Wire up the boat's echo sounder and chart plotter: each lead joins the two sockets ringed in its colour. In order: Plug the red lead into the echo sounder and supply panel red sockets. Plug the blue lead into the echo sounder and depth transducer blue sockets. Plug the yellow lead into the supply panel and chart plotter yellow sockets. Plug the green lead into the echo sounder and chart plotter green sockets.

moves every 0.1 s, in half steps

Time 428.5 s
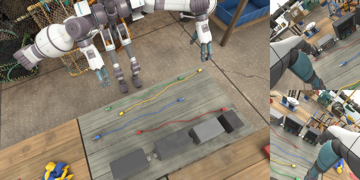C561 R438673368500600500534500406119t521486652i530630654m506630655e325666401 L573690412500600501465499594119t522514652i530370654m506370654e601698525

hold
R500494500e507510493 L500494500
R500480503e515516487 L500480500e495500486
R500464503e522512486 L499462501e491496481
R499450501499500499500e523496487 L499450501499500499500e490484482
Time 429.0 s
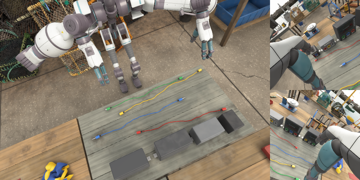C561 R438667368500600500535499406119t521486652i530630654m506630655e328668399 L573685412500600501465499594119t522514652i530370654m506370654e600697522

R499440501e526486490 L500438503499500499500e490470482
R500434503e529482490 L500434503e490466480
R500442503499500501500e526478493 L499442501e489466485
R500450500e518474500 L500450500500500500500e490462492
R501458501e511470503 L500456500e492462500
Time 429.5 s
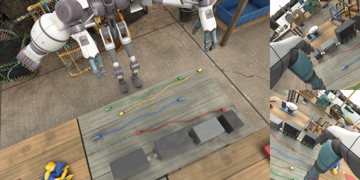C561 R438652369501600498534498406119t521486652i530630654m506630655e334663398 L573670412500600500465500594119t522514652i530370654m506370654e597688519

R500460500e510472505 L500458500e490464501
R499458501e514474506 L499458501e489464499
R500458500e517478507 L500456500e486464499
R503472497e515484511 L500470497e486468502
R503490494501500501500e514498509 L502492496503500500500e486482505
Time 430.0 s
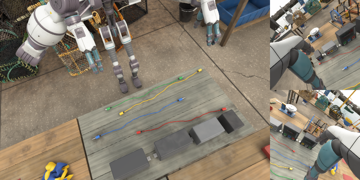C561 R438642369501600499534498406119t521486652i530630654m506630655e337657400 L573660412500600500465500594119t522514652i530370654m506370654e594679519

R503506494504500502500e514514504 L503508494e489500499
R500512494e510516499 L502512496
R502506496
hold
hold
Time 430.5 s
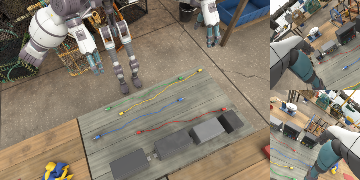C561 R438644368500600500534500406119t521486652i530630654m506630655e339659400 L573662411500600501465499594119t522514652i530370654m506370654e593679519

B502500501
B511502507
B526504517
B542507527
B553510533
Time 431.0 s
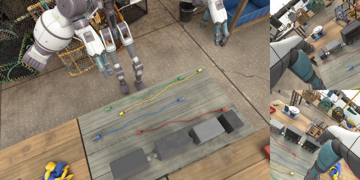C561 R452643360501600500539499408119t521486652i530630654m506630655e349659389 L584660411501600500460500592119t522514652i530370654m506370654e598679518

B557511535
L507504493 B554510533
B544508528
B528505519
B511502508
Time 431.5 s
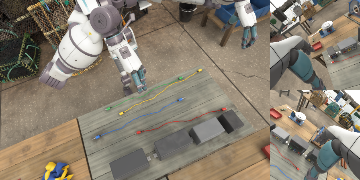C561 R484644342499600501548501412119t521486652i530630654m506630655e379659360 L611662405499600501451499587119t522514652i530370654m506370654e613679515

hold
hold
hold
hold
hold
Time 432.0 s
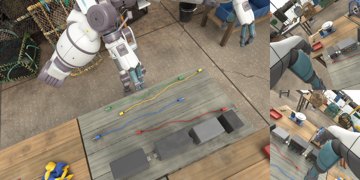C561 R482644344500600500548500412119t521486652i530630654m506630655e379659361 L609661407500600501451499587119t522514652i530370654m506370654e613679515

hold
hold
hold
hold
hold
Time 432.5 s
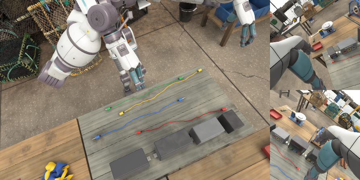C561 R482643344500600500548500412119t521486652i530630654m506630655e379659360 L609661407500600501451499587119t522514652i530370654m506370654e613679515

Li499500500m500502500
Li497500500m500524498
Li494500500m500553482
Li493500499m502567454
Lm503549448
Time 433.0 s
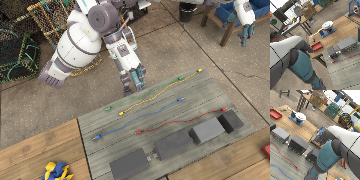C561 R482643343500600500548500412119t521486652i530630654m506630655e379659360 L609661407500600501451499587090t522514652i523373654m507434624e613679515

Lm502522462
hold
Lm500502492
Lm500501494
Ri499500500m500498500
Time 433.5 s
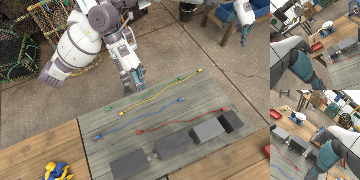C561 R482644343500600500548500412119t521486652i530630654m506630655e379659360 L609661406500600501451499587083t522514652i522374654m508446594e613679515

Ri497500500m500476498
Ri494500500m500446482
Ri493500499m502433454
Rm503451448
Rm502478462
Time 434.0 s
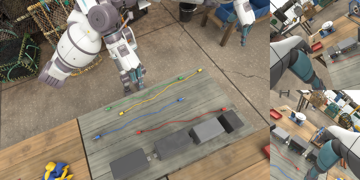C561 R482644343500600500548500412085t521486652i522626654m508557606e379659360 L609661406500600501451499587083t522514652i522374654m508446593e613679515

hold
Rm500498492
Ri499499500m500500494 Li500501500
R513522499503500506500t500503501i499496500e497486500 L493512490503496503500t500497501i500504501
R530558497503498516500t500507501i500493500e497466500 L484530477504490507500t500493501i499507500e497504481
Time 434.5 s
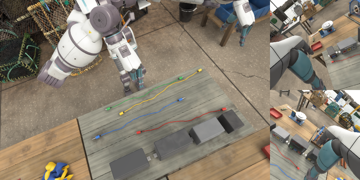C561 R484646344497600501548502412079t522488652i521619656m508555593e379658360 L608663405498600502450498586079t522512652i522381656m508446593e613679514

R546602494506498527500t500510501i500493499e517474498 L471554459506482513500t500490501i499506499e498498477
R552632488505500536500t500511501i500493499e547502492 L463570447509474519500t500489501i500507499e493504463
R550652490504502540500t500510500i500493499e566528489 L465582437509466516500t500490500i500507499e491504457
R542660487501502543500t500511500i500492500e570538491 L475592434508460509500t500489500i500509500e491506454
R527658489498502542500t500511500i500490496e564540493 L486592437507456499500t500489500i500510496e487512450
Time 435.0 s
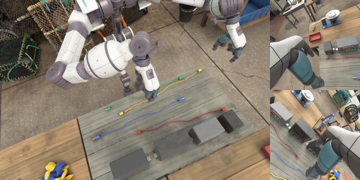C561 R493681341465593505543521412056t522505653i522608655m508555593e391659359 L601682391486599507429485569056t522495653i521393655m508446593e611680505

R513660491495504542500t500509499i501489491e558544496 L492598443508458490500t500491499i501511490e480528445
R501658489488514538500t500510493i502490485e545518499 L498600448508466479500t500490493i502510485e477530445
R491658484480528529500t502511486i503491484e540476499 L505606452513478470500t501489486i502509484e479526449
R483654475472540520500t502510483i502491489e538444498 L513608461519488461500t502490483i502509490
R472652469465542512500t502506487i501496495e548438500 L520608471524498454500t502494487i501504496
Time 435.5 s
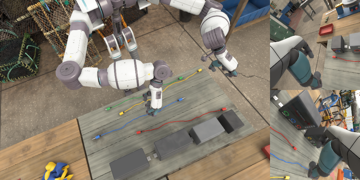C561 R491721337441581504517517403030t524522638i525590635m508555593e404659358 L603709380506598517413497550030t524478638i525410635m508446593e606686492

R461646460460536509500t500505492i500497499e554446503 L528600480525504450500t501495492i501503499
R449640452460528509500t500505497e545488502 L532592487524508449500t500495497
R446638446468510510500e525534501 L534584493524510449500
R450642445482486510500e504560499 L536578495522512450500i500501500
R456634443495470510500e482568500 L532566487518518457500
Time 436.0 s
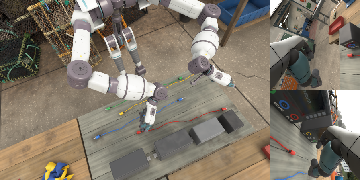C561 R479756323434574489507492401024t524527633i525589635m508555593e413659358 L613730378547581534421522558024t524473633i525412635m508446593e602690484

R457628447504466507500t500501499i500498500 L526562482514522468500t500499500i500502500
R469600463507472502500t501506498i501494498m501500497 L519552480511524479500t501495499i501505499m500500497e493524504
R490566482506482497500t500501500i500499500m501500500 L512542484508520488500t500499500i500499500m501500500
R503534497i500502501m500500501 L506530489505514493500i499498500m500500501
R504512502502496496500
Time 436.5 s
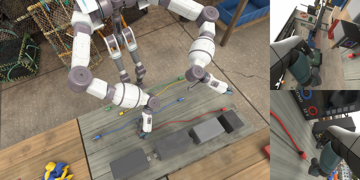C561 R474775316435574482523497403021t524529633i525587635m509555593e409670359 L617740374564571532435527571021t524471633i525412635m508446592e601694484

hold
hold
hold
hold
hold
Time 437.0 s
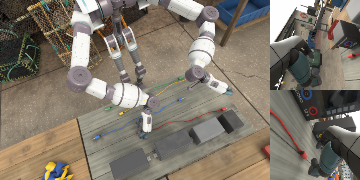C561 R474775316436574482524497403022t524528633i525588635m508555593e408670359 L617740374564571531435527572022t524471633i525412635m508446593e601694485

L500502497500504500500
L496504493501508499500e504488502
L492510485503514500500e507474499
L490514477506522500500e511462498
L487522477508528503500e514456501
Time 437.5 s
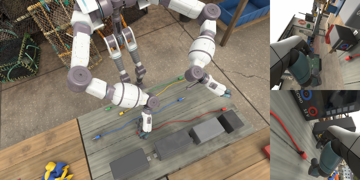C561 R474775316436574482524497403022t524528633i525588635m508555593e408670359 L616743370567569525445524580022t524471633i525412635m508446593e602690484

L488530478510532502500e515448502
L491532484510532505500e518440505
L492540494512532508500e518438508
L496544504514532509500e516438512
L502540511514528509500e515438514
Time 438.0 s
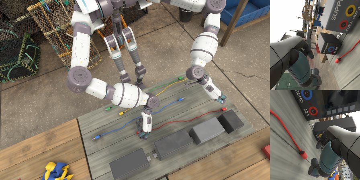C561 R474775316436574482524497403022t524528633i525588635m508555593e408670359 L614752367570570514468513594022t524471633i525412635m508446593e606676485

L507538520512524511500e513442515
L506540524511518512500e511454515
L509528522508514509500e509460513
L506518516507510507500e505470509
L504514513e504486507
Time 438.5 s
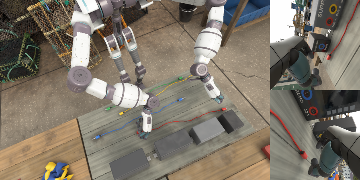C561 R474776316436574482524497403022t524528633i525588635m508555593e408670359 L615761373567574510481503598022t524471633i525412635m508446593e608664488

Le501494504
hold
hold
hold
L505534488
L510566478e485536468
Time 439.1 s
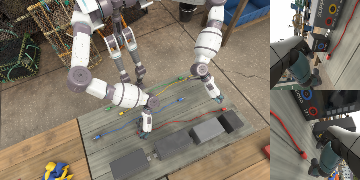C561 R474775316436574482524497403022t524528633i525588635m508555593e408670359 L616762372566574510481504598022t524471633i525412635m508446593e608665487

L510582475e482542465
L508562476e484534471
L505536488
hold
hold
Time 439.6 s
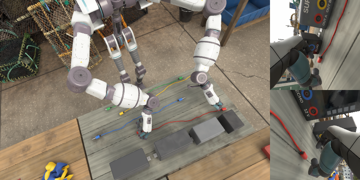C561 R474776316436574482524497403022t524528633i525588635m508555593e408670359 L618775368566574511480503598022t524471633i525412635m508446593e604672481

L499500501
hold
hold
hold
L501500499
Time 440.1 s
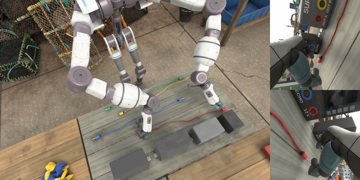C561 R474776316436574482524497403022t524528633i525588635m508555593e408670359 L618775368566574511481503598022t524471633i525412635m508446593e604672481

hold
L500502500
hold
hold
R499510501t500503500i500496500
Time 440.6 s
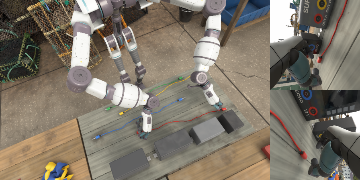C561 R474775316436574482524497403022t524528633i525588635m508555593e408670359 L618776368566574511481503598022t524471633i525412635m508446593e604672481

R497522503t500505500i500495500
R496536504499500501500t500502500i500499500
R496540501t500503499i500497499m500500499e511520503
R497540503t500498500i500498500m500499500e511518503
R499536501t500502500e508518503
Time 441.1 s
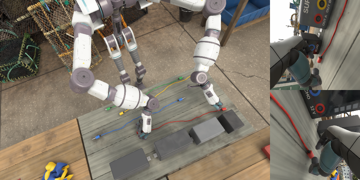C561 R473783316435574481524496403016t524532633i526583635m508554592e410675359 L618776368566574511481503598022t524471633i525412635m508446593e604672481

R499530501t500503499i500496499m500500499e506516503
R500520500t500500501i500499500m500501500
Rt500501500i500499500
Ri500502501m500500501
hold
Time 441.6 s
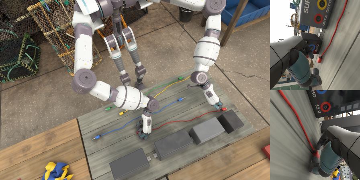C561 R473788317435574481524496403013t524534633i526582635m508555593e411677360 L618776368566574511481503598022t524471633i525412635m508446593e604672481

Ri500501500
R499502499t500501501i500498500
R499504499t500504500i500495500
R500506500
R500504500i501495500
Rt501502500i501495500
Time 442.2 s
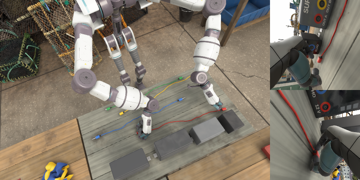C561 R473788316435574481524496403008t524538633i526578635m508554593e411677360 L618776368566574511481503598022t524471633i525412635m508446593e604672481

hold
R499506501t500502500i500495500
Rt500503500i501495500
Ri501495500
Rt500499500i500499500
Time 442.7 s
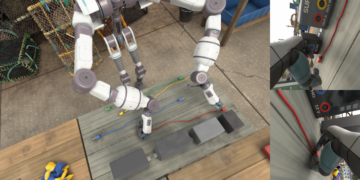C561 R473787316436574481524496403004t524541633i527575636m508554593e411677360 L618776368566574511481503598022t524471633i525412635m508446593e604672481

R497504503t501503498i501495497m500500498 L499498499
R490482507t501509496i502490495m500499496 L493496495500502500500
R480456507t501513494i502487493 L485494492
R456436510t501510495i502490495m500500496e444450491 L464492487500504500500
R430434518t501509496i502491496m500500496e424446493 L442494480500504500500
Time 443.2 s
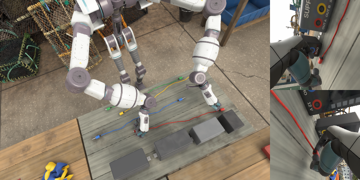C561 R467779318436574481524496403002t524541632i527574635m508554588e405672359 L613775366566574509483503598022t524471633i525412635m508446593e604672480

R410446525m500500496e408452500 L426498475500504500500e482502465
R404456525t501511496i502489495m500500496e402462505 L419500470500504500500e478504458
R400468526i502488494m500500496e402468511 L418504469500504500500e474506456
R399476529t502513495i502487494m500500496e403474515 L418510469e473512455
R399478529m500500496e397482520 L420504468500504500500e471512453
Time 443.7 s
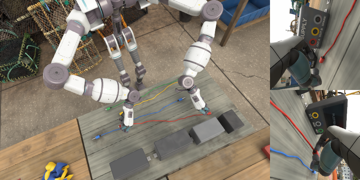C561 R443769325436574481524496403001t524542633i527574635m508554582e380662360 L593775358567574507486504599022t524471633i525412635m508446593e598674470

R398484530e385506531 L418504469e468512453
R394490529i502486493m500501498 L417508470e467514452
R395490527 L417506467500502500500e464512451
R404494528t502512495i502488494m500502499e394510547 L421510469500504500500e464514454
R414494524t501510495i501489494e400518550 L432506472500504500500e465512461
